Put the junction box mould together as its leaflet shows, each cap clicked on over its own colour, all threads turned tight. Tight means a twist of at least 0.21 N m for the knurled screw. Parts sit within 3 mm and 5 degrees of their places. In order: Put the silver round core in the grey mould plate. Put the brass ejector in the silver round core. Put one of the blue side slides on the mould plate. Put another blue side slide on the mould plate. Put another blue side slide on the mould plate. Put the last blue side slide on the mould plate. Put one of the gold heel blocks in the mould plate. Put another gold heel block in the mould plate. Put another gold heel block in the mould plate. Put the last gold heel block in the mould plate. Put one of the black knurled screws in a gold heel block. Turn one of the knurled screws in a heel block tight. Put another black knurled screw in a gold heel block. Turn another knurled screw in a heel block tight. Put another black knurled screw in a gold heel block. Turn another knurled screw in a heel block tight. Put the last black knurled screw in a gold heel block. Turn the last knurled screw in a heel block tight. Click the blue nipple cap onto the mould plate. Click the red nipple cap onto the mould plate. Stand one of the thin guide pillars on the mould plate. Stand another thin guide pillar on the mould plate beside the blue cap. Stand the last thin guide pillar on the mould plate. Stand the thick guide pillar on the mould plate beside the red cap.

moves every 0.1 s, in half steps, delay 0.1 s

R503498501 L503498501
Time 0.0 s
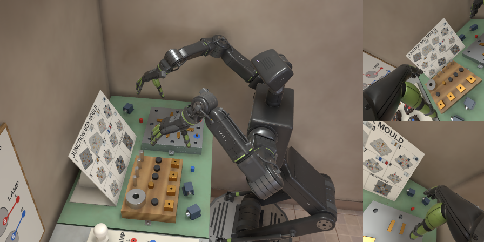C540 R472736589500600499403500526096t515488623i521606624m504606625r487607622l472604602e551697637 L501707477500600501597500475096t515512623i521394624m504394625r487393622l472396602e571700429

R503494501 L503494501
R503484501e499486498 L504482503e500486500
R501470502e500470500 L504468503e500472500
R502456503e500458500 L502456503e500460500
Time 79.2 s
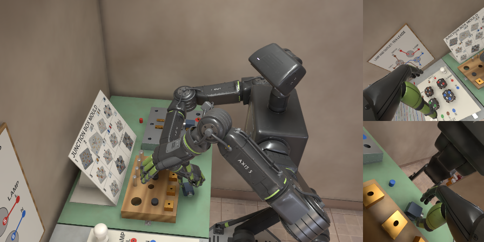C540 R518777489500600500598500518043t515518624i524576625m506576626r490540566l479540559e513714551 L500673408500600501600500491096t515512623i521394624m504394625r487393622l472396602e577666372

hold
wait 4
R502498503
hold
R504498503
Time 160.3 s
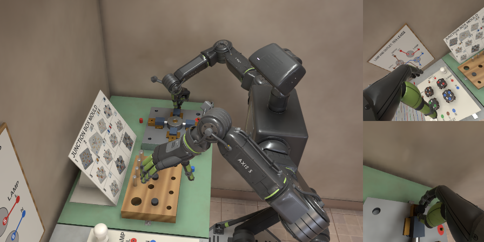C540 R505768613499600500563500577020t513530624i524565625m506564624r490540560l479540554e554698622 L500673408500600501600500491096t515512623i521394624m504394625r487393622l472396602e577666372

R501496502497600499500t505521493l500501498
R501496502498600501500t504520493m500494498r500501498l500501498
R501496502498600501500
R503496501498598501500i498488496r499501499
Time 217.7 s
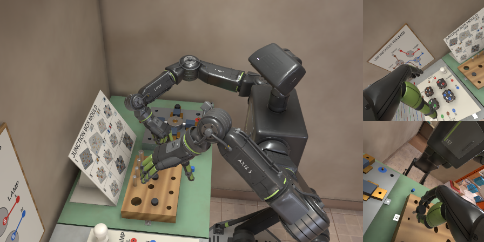C540 R490752528500600499597500474020t515529624i524563625m506564625r490543556l478542551e517693581 L500673408500600501600500491096t515512623i521394624m504394625r487393622l472396602e577666372

R536492606502466499500e535486563
R533500592502472499500e535486554
R525510569502478499500e524488535
R516516544502486499500e515490519
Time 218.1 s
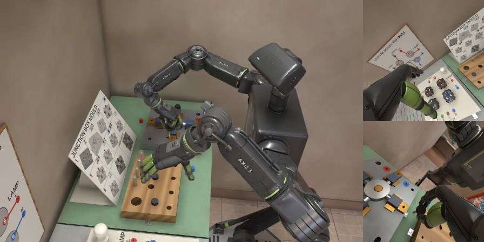C540 R497750550499600500600501498020t515529624i524563625m506564625r490543556l478542551e525689595 L500673408500600501600500491096t515512623i521394624m504394625r487393622l472396602e577666372

R509518525500492500500e507494508
R506518510
R503512505
R502508503502500499500
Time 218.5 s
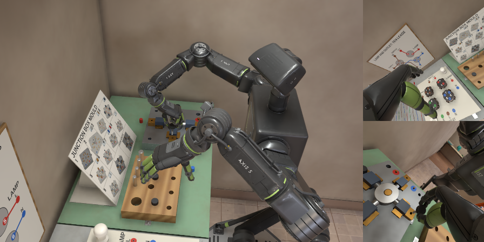C540 R499755556500600500600500505020t515529624i524563625m506564625r490543556l478542551e527689598 L500673408500600501600500491096t515512623i521394624m504394625r487393622l472396602e577666372

hold
hold
hold
R503498501
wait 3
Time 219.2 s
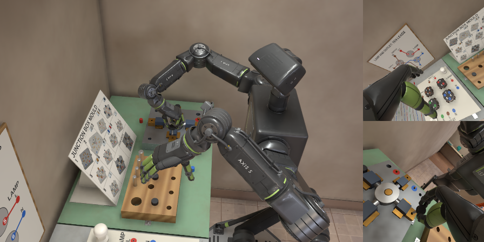C540 R499755556500600501600500505020t515529624i524563625m506564625r490543556l478542551e527689598 L500673408500600501600500491096t515512623i521394624m504394625r487393622l472396602e577666372

R501504502497500499500
R503510501496500500500
R503510501
R504506503497500499500
hold
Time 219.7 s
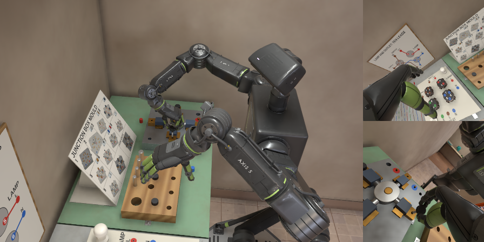C540 R499757556500600499600500505020t515529624i524563625m506564625r490543556l478542551e527690598 L500673408500600501600500491096t515512623i521394624m504394625r487393622l472396602e577666372

hold
R501498502
hold
hold
R503498501
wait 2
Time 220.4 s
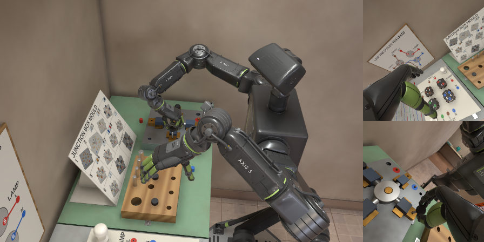C540 R499758556501600498600499505020t515529624i524563625m506564625r490543556l478542551e527691598 L500673408500600501600500491096t515512623i521394624m504394625r487393622l472396602e577666372

R503500501
R503502501i499489497m499488495
R502504503
R502504503
R503504501
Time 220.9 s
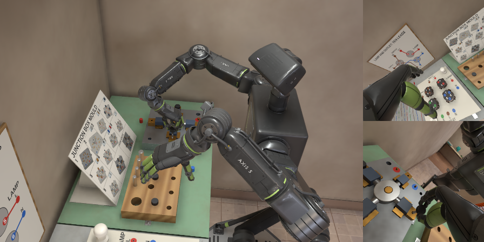C540 R499759556501600498600499505020t515529624i525563626m505564625r490543556l478542551e527691598 L500673408500600501600500491096t515512623i521394624m504394625r487393622l472396602e577666372

R503504501
hold
hold
hold
R503512501
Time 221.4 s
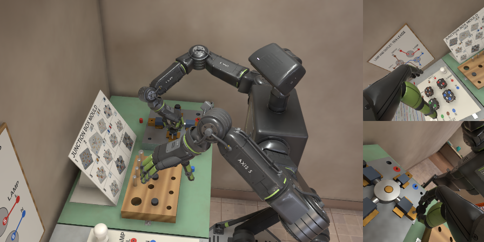C540 R500760556501600498600499505020t515529624i525563626m505564625r490543556l478542551e527691598 L500673408500600501600500491096t515512623i521394624m504394625r487393622l472396602e577666372

R501526502
R501534502
R501530502
R504524503
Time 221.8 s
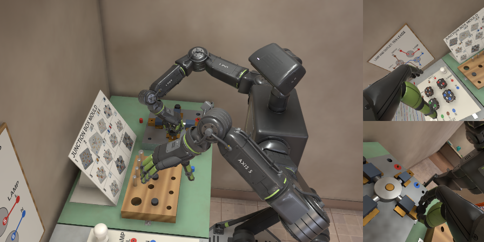C540 R499766556501600498600499505020t515529624i525563626m505564625r490543556l478542551e526695598 L500673408500600501600500491096t515512623i521394624m504394625r487393622l472396602e577666372

R503516501
hold
R503500501
hold
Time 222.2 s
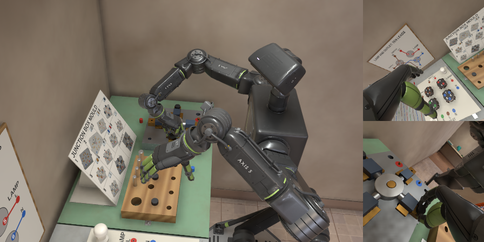C540 R499768556501600498600499505019t515529624i525563626m505563625r490543556l478542551e526696597 L500673408500600501600500491096t515512623i521394624m504394625r487393622l472396602e577666372

hold
R503500501500520500500
R503500501500542500500
R503500501500570500500
R503500501500588500500e537502546
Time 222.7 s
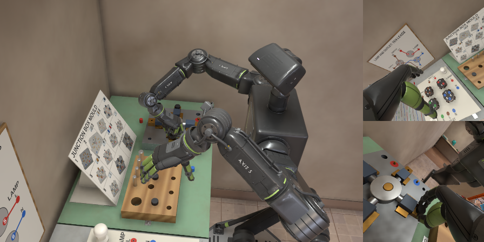C540 R499768556501600498599499484019t515529624i525563626m505563625r490543556l478542551e529697602 L500673408500600501600500491096t515512623i521394624m504394625r487393622l472396602e577666372

R503500501498582501500
R503500501498564501500
R503500501498536501500
hold
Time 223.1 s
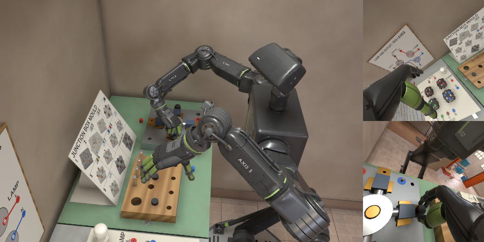C540 R500768556500600498576499436019t515529624i525562626m505563625r490543556l478542551e536697609 L500673408500600501600500491096t515512623i521394624m504394625r487393622l472396602e577666372

hold
R500500500500500500500
hold
hold
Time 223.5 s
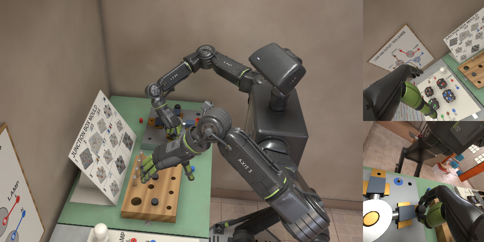C540 R500768556500600498575499434019t515529624i525562626m505563625r490543556l478542551e536697609 L500673408500600501600500491096t515512623i521394624m504394625r487393622l472396602e577666372

R502498499t502517495i498491497m500492496
R502496499503498501500t500506499i499497499m500497499
R502494499503494501500t500499500i500501500m500501500
R502492499503490501500t500497500i500503500m500503500
R502492499503482501500t500496500i500505500m500505500
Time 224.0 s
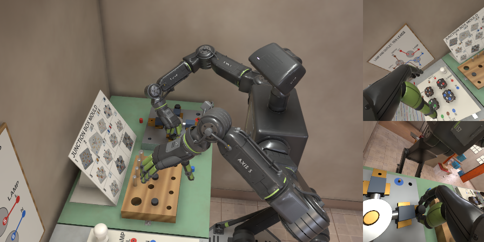C540 R500768556500600500577500437024t515526624i525565626m505565625r490543556l478542551e535696609 L500673408500600501600500491096t515512623i521394624m504394625r487393622l472396602e577666372

R503494501500470500500t500494500i500509500m500507500r500498503l501499504
R501498502500450500500t500496500i499507500m501505500r500499503l500499503
R501500502500432500500t500498500i499503500r500498506l501498506
R503500501500416500500r500499503l500499503
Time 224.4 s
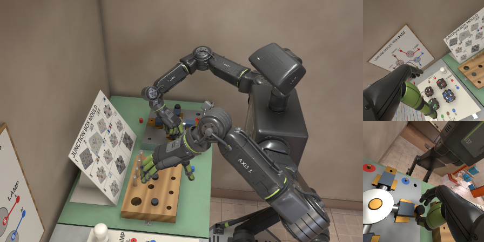C540 R499768556499600500595500468036t515521624i524573626m506572625r490542560l478540555e530696603 L500673408500600501600500491096t515512623i521394624m504394625r487393622l472396602e577666372

R503498501503404501500l500500503e462488448
R503498501503398501500r500500502l500500502
R503498501502398499500r500500503
R504498503502398499500r500500502
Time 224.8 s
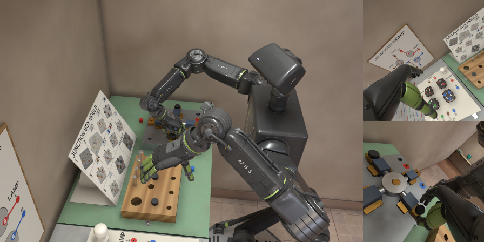C540 R500768556500600500592500540036t515521624i524572626m506572625r490541563l478539558e524694594 L500673408500600501600500491096t515512623i521394624m504394625r487393622l472396602e577666372

R502498503500398500500r500500502l501500501e489462472
R502498503500398500500e494452478
R502498503500398500500
R503498501502398499500r500499501l500500501e506470499
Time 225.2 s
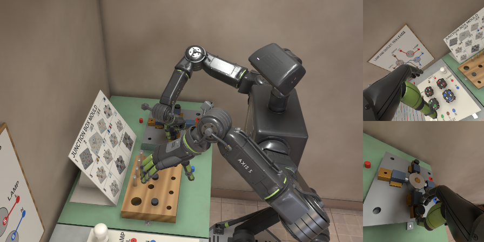C540 R499767556500600499538501592036t515521624i524572626m506572625r490541565l479539559e523687590 L500673408500600501600500491096t515512623i521394624m504394625r487393622l472396602e577666372

R504500503502398499500
R504498503500398500500e521486529
R502498503500398500500
R501500502500398500500
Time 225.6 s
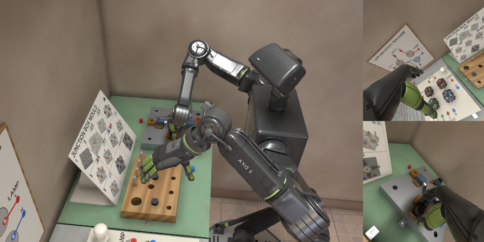C540 R500767556500600500463500593036t515521624i524572626m506572625r490540566l479539560e527682596 L500673408500600501600500491096t515512623i521394624m504394625r487393622l472396602e577666372

R503500501500398500500e552510567
R503498501500398500500e571528589
R501498502498398501500e590542594
R501500502498398501500e602544592
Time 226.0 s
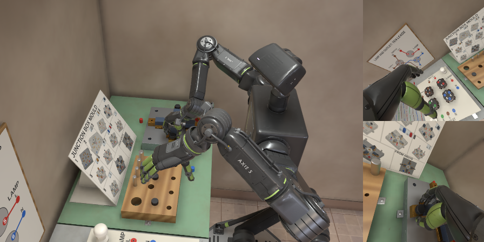C540 R500768556500600500409500541036t515521624i524572626m506572625r490540566l479539560e541687612 L500673408500600501600500491096t515512623i521394624m504394625r487393622l472396602e577666372

R502500503498398501500
R500498504498402501500
R499498503498408501500
R498498501498418501500e546492520
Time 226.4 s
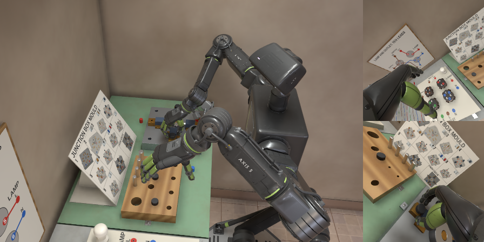C540 R500768556500600501405500470036t515521624i524572626m506572625r490540566l479539560e559689624 L500673408500600501600500491096t515512623i521394624m504394625r487393622l472396602e577666372

R498496501497430499500
R497496504498454501500
R497496502499480503500
R501500502500496500500
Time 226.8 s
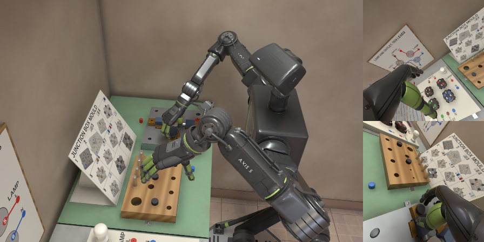C540 R500767556499600500421499439036t515521624i524572626m506572625r490540566l479539560e562687625 L500673408500600501600500491096t515512623i521394624m504394625r487393622l472396602e577666372

R501498502
hold
Rt500502500i500496500m500498500
Rt500505500i500494500m500495500e501510502
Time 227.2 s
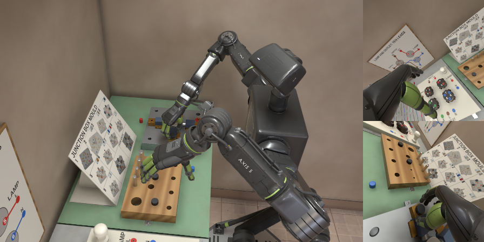C540 R500767556500600500421500438035t515521624i524572626m506572625r490540566l479539560e562686624 L500673408500600501600500491096t515512623i521394624m504394625r487393622l472396602e577666372

R502498499500502500500i500494500
R503500501500504500500t500504500i500494500m500495500e506514506
R503500501500506500500t500504500m500495500e505518504
R503500501500512500500t500504500i499499499e505522504
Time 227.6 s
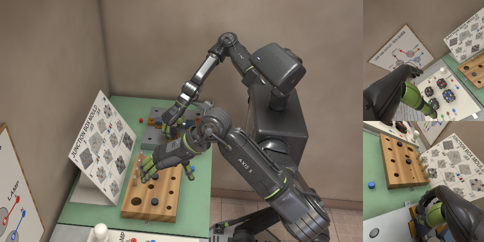C540 R500767556499600500420500440024t515526624i524566626m506566625r490540566l479539560e562688625 L500673408500600501600500491096t515512623i521394624m504394625r487393622l472396602e577666372

R503500501500522500500t500501500i499496499m500499500
R504500503500540500500t502513496i499491497m500494497r500500498l500500498
R504500503500558500500t503523492i498486496m500489495r500500497
R503500501500578500500t503524491i498485495m499487494r500500497l501500497e465532487
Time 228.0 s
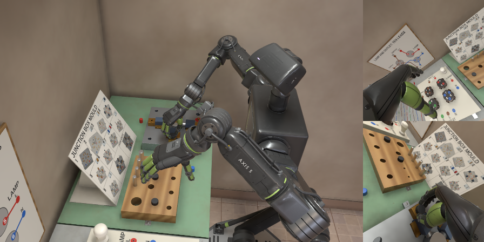C540 R500768556500600500406500465020t514530624i525564626m506565625r490540564l478539558e561693625 L500673408500600501600500491096t515512623i521394624m504394625r487393622l472396602e577666372

R501500502500596500500t503522493m499488495r500500497
R501498502500606500500t503521493r500500497l501501498
R500498500500610500500t503519493i497486496m500490496r500500497l501501498
R501498502501610502500t503518494i497488496m500491497r500500497l500500498e400506428
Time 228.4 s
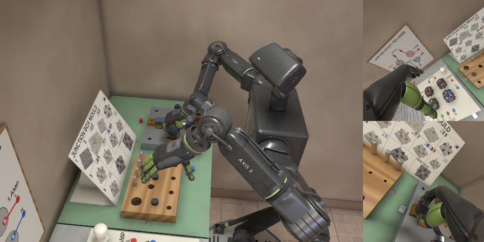C540 R500768556500600499408500539019t514529624i525563625m506564625r490540561l479540555e545699617 L500673408500600501600500491096t515512623i521394624m504394625r487393622l472396602e577666372

R501498502501608502500t503517495i497489497m500493497l500500498
R503498501502608499500t503516495i497490497r500501497l500500498e421492421
R503498501501610497500t503515496m500494498l500501498e431456417
R502498503502610499500t503514496i498490497m500494498l500501498e445438423
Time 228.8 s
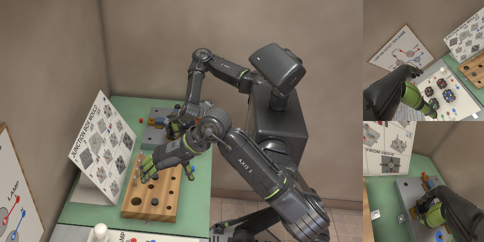C540 R500768556499600499455500589020t514529624i524564626m506564625r490540558l479540553e532699605 L500673408500600501600500491096t515512623i521394624m504394625r487393622l472396602e577666372

R502496503500610500500r500501499e462440432
R502496503500610500500l500501499e475466452
R502496503500608500500i498491497r499502499
R502496503498608501500
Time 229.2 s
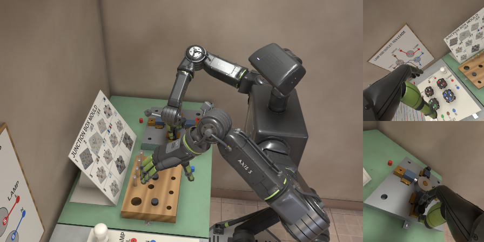C540 R500768556499600500534500594020t514528624i525563626m506563625r490542556l478542551e523688591 L500673407500600501600500491096t515512623i521394624m504394625r487393622l472396602e577666372

R501496502498608501500
R501496502498608501500
R501496502498608501500
R501496502498608501500e522508536
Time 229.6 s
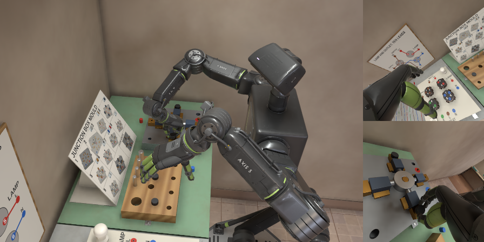C540 R499768556500600500595500532020t514528624i525563625m506563625r490543556l478542551e524694594 L500673408500600501600500491096t515512623i521394624m504394625r487393622l472396602e577666372

R502496503498608501500m500495498
R501496502498608501500t503514496
R503496501498608501500t504515496
R504496503498608501500m500494498
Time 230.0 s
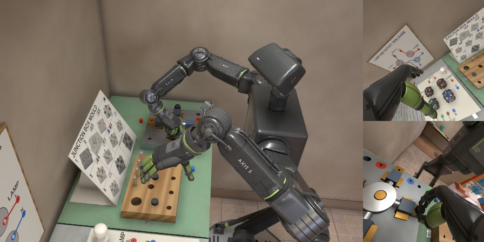C540 R499768556500600501593500463020t515528624i525563625m506563625r490543556l478542551e529696602 L500673408500600501600500491096t515512623i521394624m504394625r487393622l472396602e577666372

R504496503498606501500t503516495i498490497
R504496503498606501500
R504496503498608501500
R503496501498596501500m500494497
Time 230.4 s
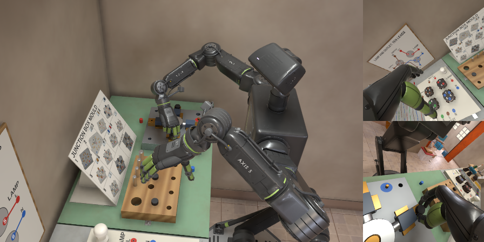C540 R499768556500600500528500404020t514529624i525563625m506564625r490543556l478542551e547696618 L500673408500600501600500491096t515512623i521394624m504394625r487393622l472396602e577666372

R503496501498578501500t504515496
R503496501499548503500
R503496501501520502500
hold
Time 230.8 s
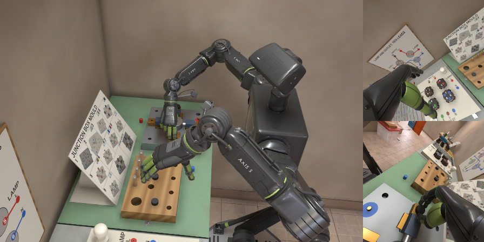C540 R499768556500600500489500401020t514529624i525563626m506564625r490543556l478542551e555695623 L500673408500600501600500491096t515512623i521394624m504394625r487393622l472396602e577666372

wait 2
Rt504516495
Rt503510497i498493498m500496498
R503496501500498500500t501502500i500498500m500499500
Rt500498500i500501500m500501500
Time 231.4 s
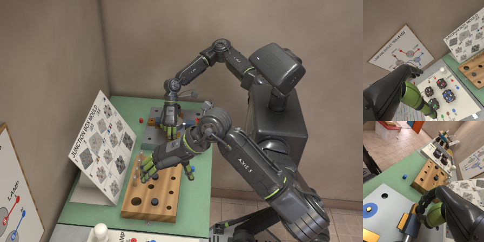C540 R499768556500600500490500401020t514528624i525564626m506564625r490543556l478542551e555695623 L500673408500600501600500491096t515512623i521394624m504394625r487393622l472396602e577666372

R503496501500496500500t500496500i500503500m500503500
R503496501500490500500t500494500i500508500m500507500r500500501l500500501
R503498501498480501500i499508499m500507500r500500503l501498503
R503498501500466500500t501497500i499505499m500504500r500499503l501497504
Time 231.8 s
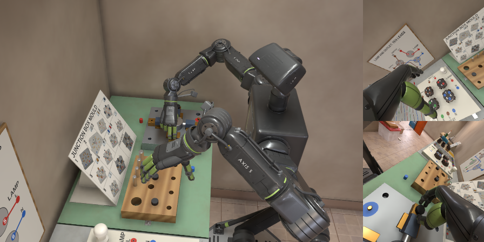C540 R500767556500600500496500400031t514523624i525570626m506569625r490543557l478542552e554696622 L500673408500600501600500491096t515512623i521394624m504394625r487393622l472396602e577666372

R502500499500446500500i499501500r500498506l500499504
R500498500500428500500r500499504l500500503
R500500500500410500500r500500504l500500503
R502498499501398502500r500500502
